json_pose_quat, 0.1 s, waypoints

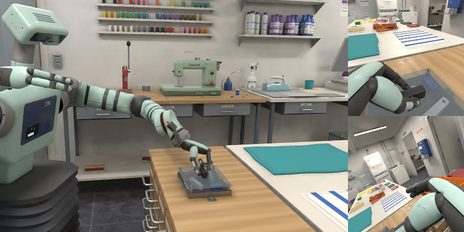R 350 -308 330, 54 78 -30, 84 -54 10, 81, tips 13 -10 103, 18 89 104, 3 90 105. L 655 -28 43, 21 -64 -74, -94 -33 2, 5, tips 14 -25 105, 13 -49 105, 5 -37 60. Base. Camera 687 -917 411, -14 97 -22, 99 14 2
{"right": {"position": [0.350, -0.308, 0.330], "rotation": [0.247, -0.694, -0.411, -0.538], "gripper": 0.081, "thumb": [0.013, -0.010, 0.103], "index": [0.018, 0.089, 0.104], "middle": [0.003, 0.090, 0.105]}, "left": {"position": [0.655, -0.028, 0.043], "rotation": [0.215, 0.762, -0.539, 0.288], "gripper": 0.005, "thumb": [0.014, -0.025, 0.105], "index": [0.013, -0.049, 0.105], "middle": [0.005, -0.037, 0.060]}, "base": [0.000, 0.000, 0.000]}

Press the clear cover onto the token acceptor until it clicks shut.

{"right": {"position": [0.351, -0.308, 0.330], "rotation": [0.246, -0.694, -0.411, -0.538]}, "left": {"position": [0.656, -0.028, 0.045], "rotation": [0.215, 0.763, -0.538, 0.286], "gripper": 0.000, "thumb": [0.013, -0.029, 0.103], "index": [0.013, -0.048, 0.105]}, "base": [0.000, 0.001, 0.000]}
